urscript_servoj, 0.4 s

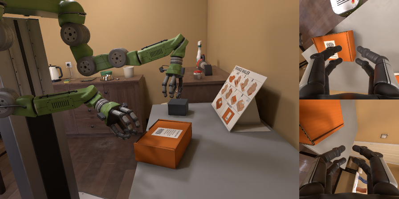R joints -42 -52 80 64 96 74 -125, 514 -72 955, 88 -27 -38, 37 -12 92, 16, tips 18 -16 147, 18 16 147, -18 16 147, -18 -16 147. L joints 16 16 73 17 83 -152 -49, 564 254 996, -8 -33 -94, 22 91 -34, 36, tips 19 26 147, 18 -26 147, -18 -26 147, -18 26 146. Torso joints 727. Base. Camera 839 -620 1255, -40 87 -29, 92 39 -7
servoj([-0.7405, -0.9035, 1.3900, 1.1208, 1.6772, 1.2901, -2.1858]) # right
rq_move(222) # right
set_thumb([0.018, -0.016, 0.147]) # right
set_index([0.018, 0.016, 0.147]) # right
set_middle([-0.018, 0.016, 0.147]) # right
set_ring([-0.018, -0.016, 0.147]) # right
servoj([0.2709, 0.2860, 1.2668, 0.2938, 1.4410, -2.6513, -0.8583]) # left
rq_move(182) # left
set_thumb([0.019, 0.026, 0.147]) # left
set_index([0.018, -0.026, 0.147]) # left
set_middle([-0.018, -0.026, 0.147]) # left
set_ring([-0.018, 0.026, 0.146]) # left
set_torso([0.727])
set_base([0.000, 0.000, 0.0000])

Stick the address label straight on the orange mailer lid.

servoj([-0.7442, -0.9269, 1.4246, 1.1549, 1.5751, 1.3874, -2.2010]) # right
rq_move(153) # right
set_thumb([0.018, -0.033, 0.147]) # right
set_index([0.018, 0.034, 0.147]) # right
set_middle([-0.018, 0.033, 0.147]) # right
set_ring([-0.018, -0.032, 0.147]) # right
servoj([0.3132, 0.2798, 1.3638, 0.2147, 1.4930, -2.7165, -0.8398]) # left
rq_move(133) # left
set_thumb([0.019, 0.038, 0.147]) # left
set_index([0.018, -0.038, 0.147]) # left
set_middle([-0.018, -0.038, 0.147]) # left
set_ring([-0.018, 0.038, 0.146]) # left
set_base([0.000, 0.000, -0.0003])
